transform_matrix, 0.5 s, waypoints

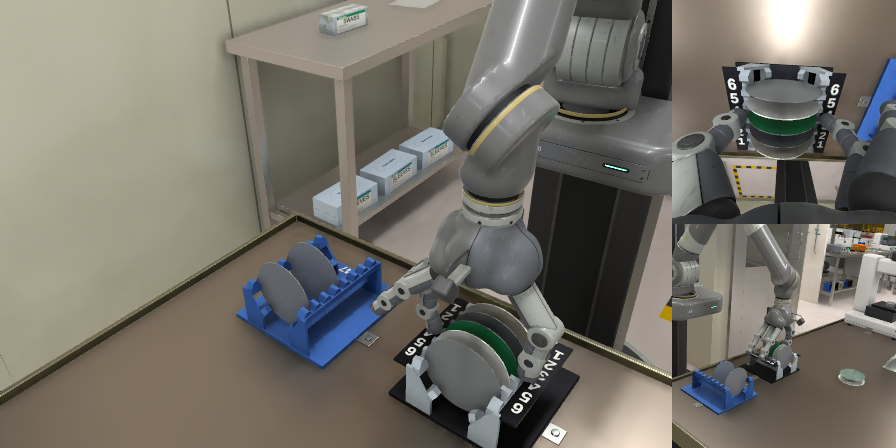R 548 80 97, 0 0 -100, -2 -100 0, 101, tips 0 -63 176, 30 122 159, 0 61 178, -30 122 159. Camera 1040 309 605, -63 -56 -54, -64 77 -6
matrix: 1.000 -0.022 -0.003 0.548 -0.022 -1.000 0.000 0.080 -0.003 0.000 -1.000 0.097; gripper: 0.101; thumb: 0.000 -0.063 0.176; index: 0.030 0.122 0.159; middle: 0.000 0.061 0.178; ring: -0.030 0.122 0.159

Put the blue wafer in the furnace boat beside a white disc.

matrix: 1.000 -0.022 -0.003 0.548 -0.022 -1.000 0.001 0.071 -0.003 0.000 -1.000 0.135; gripper: 0.102; thumb: 0.000 -0.064 0.176; index: 0.030 0.124 0.158; ring: -0.030 0.124 0.158
